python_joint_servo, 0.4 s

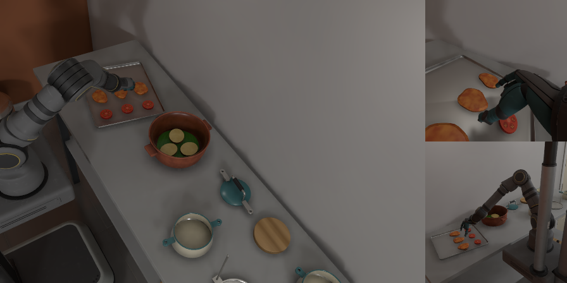R joints 18 42 50 115 62 -28 -40, 508 231 59, 7 42 -91, 98 -17 0, 44, tips 13 1 105, 13 78 105, 5 36 62. Torso joints 575. Base. Camera 51 -738 1082, 46 44 -77, 80 -58 15
arm.servo_j([0.309, 0.729, 0.870, 2.010, 1.080, -0.489, -0.703])
arm.gripper.move(0.044)
arm.move_thumb(0.013, 0.001, 0.105)
arm.move_index(0.013, 0.078, 0.105)
arm.move_middle(0.005, 0.036, 0.062)
torso.move(0.575)
base.move(0.000, 0.000, 0.000)

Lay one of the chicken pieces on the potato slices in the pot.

arm.servo_j([0.201, 0.894, 0.842, 1.904, 1.001, -0.581, -0.670])
arm.move_middle(0.005, 0.037, 0.062)
